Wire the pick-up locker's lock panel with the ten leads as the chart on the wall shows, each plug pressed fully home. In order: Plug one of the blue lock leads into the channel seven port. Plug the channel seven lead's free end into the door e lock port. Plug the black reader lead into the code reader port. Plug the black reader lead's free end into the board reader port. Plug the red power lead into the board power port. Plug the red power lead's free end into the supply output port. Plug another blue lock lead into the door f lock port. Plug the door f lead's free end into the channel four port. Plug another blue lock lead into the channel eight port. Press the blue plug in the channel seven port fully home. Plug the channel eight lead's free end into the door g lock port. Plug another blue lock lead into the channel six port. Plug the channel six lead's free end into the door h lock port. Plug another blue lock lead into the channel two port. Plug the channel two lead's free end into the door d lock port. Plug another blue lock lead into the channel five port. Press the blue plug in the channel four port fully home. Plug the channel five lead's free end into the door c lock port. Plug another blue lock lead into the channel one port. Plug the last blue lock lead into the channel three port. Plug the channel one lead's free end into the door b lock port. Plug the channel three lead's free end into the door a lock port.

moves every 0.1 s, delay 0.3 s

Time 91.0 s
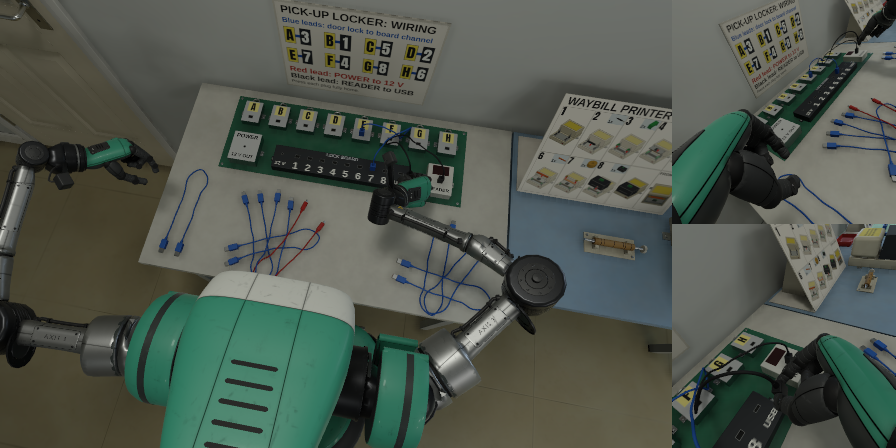C571 R545735365499573569600503498000t511538623i517562626m507545562r490543556l478542551e584681283 L384712353537592486432517429011t515472624i515434625m507457574r490460566l478461559e347677262

R499530515505507499500e482539507
R499528509e488527502
R499521503e494518500
R500511501t508522491i502476490
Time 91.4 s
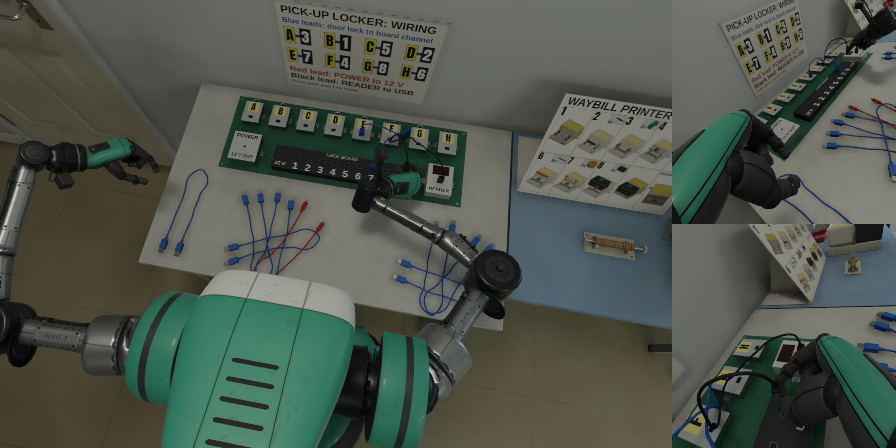C571 R546743374511565575598504482001t512538624i518561626m507545562r490543556l478542551e578699288 L384711354537592487432517429011t515472624i515434625m507457574r490460566l478461559e347677262

Rt507515495i500483494
Rt507512496i499487495
hold
hold
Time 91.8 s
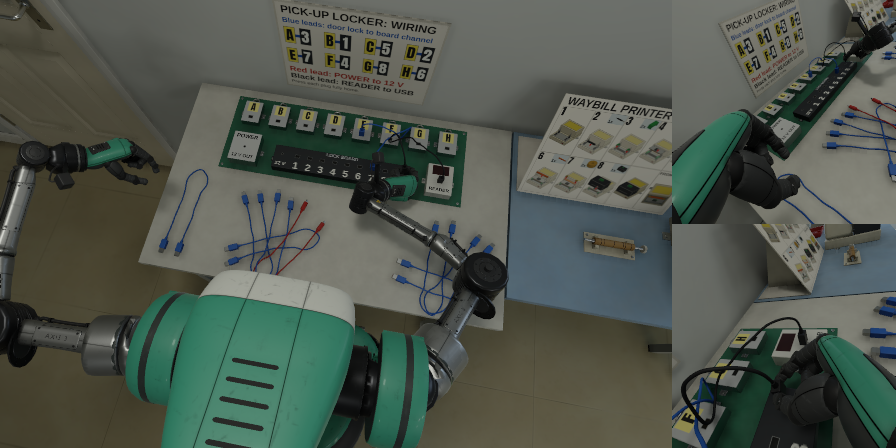C571 R546750376512564576598504481001t513538624i520562627m507545562r490543556l478542551e575707289 L384711353537592487432517429011t515472624i515434625m507457574r490460566l478461559e347678262

Rt501513495i501487496
hold
hold
hold
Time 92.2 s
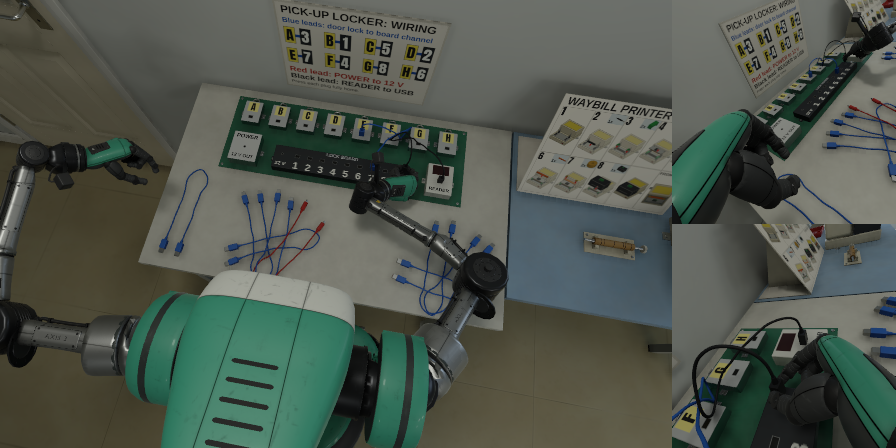C571 R545750376512564576598504481002t518537624i516562626m507545562r490543556l478542551e575707289 L384711353537592487432517429011t515472624i515434625m507457574r490460566l478461559e347678262

R498501499500500495500e496506501
R496503499500499490500t500513496e492512502
R496505499499499488500t500514495i503485495e489515502
R497505499499499489500t499512496i502486496e490513501
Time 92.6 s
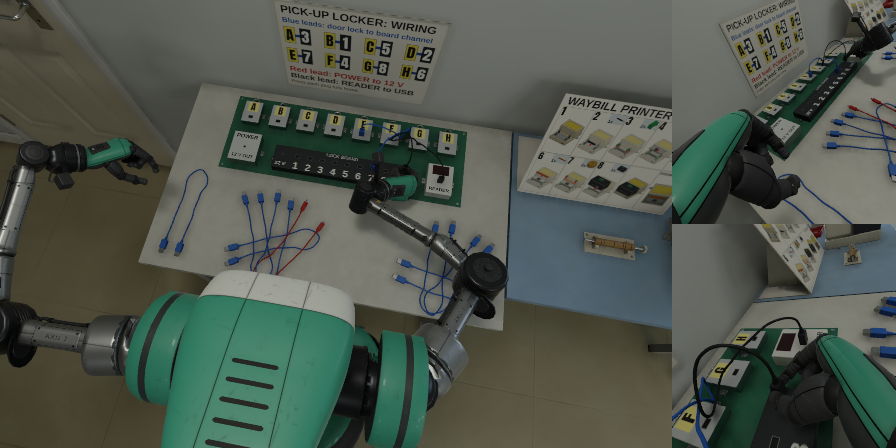C571 R545750376514563576598501481002t517537624i515563626m507545562r490543556l478542551e574708289 L384711353537592487432517429011t515472624i515434625m507457574r490460566l478461559e347678262

R498503499500499493500e493508501
Rt500513496
hold
R500499500500500500500
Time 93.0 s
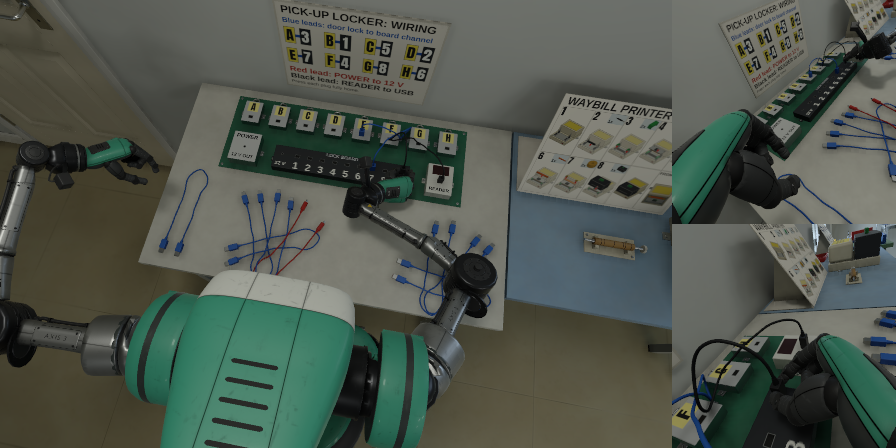C571 R544752375521562576598487483002t515537624i515563626m507545562r490543556l478542551e571713289 L384711353537592487432517429011t515472624i515434625m507457574r490460566l478461559e347677262

hold
R499499501500502502500
R498499501500503504500e497507499
R499499501501503506500
